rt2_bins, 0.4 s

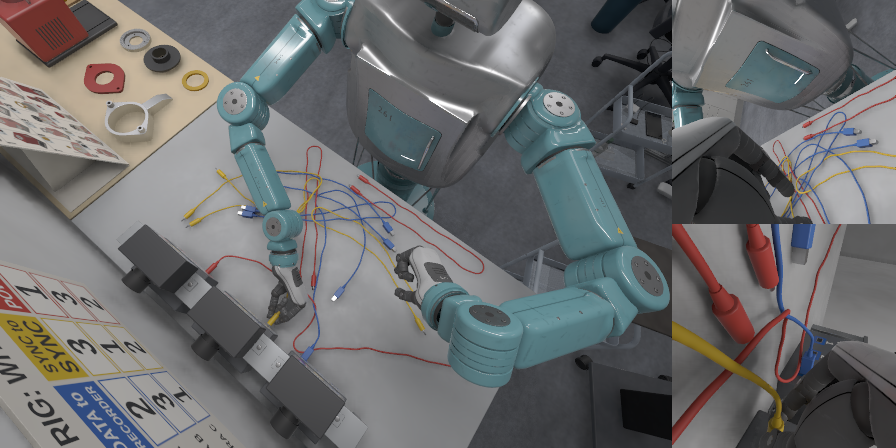R 673 43 32, 83 -3 -55, 1 100 -4, 0, tips 15 36 124, 17 56 125, 6 44 63. L 485 208 253, 18 -25 -95, 81 58 0, 12, tips 15 -28 124, 15 -66 126, 6 -43 74. Base. Camera 660 174 809, -31 -20 -93, -62 78 4

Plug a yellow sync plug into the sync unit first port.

0 129 128 128 125 129 129 255 128 128 128 128 128 128 128 129 128 128 128 128 128 128 128 223 128 128 128 128 128 128 128 128 128 128 128 128
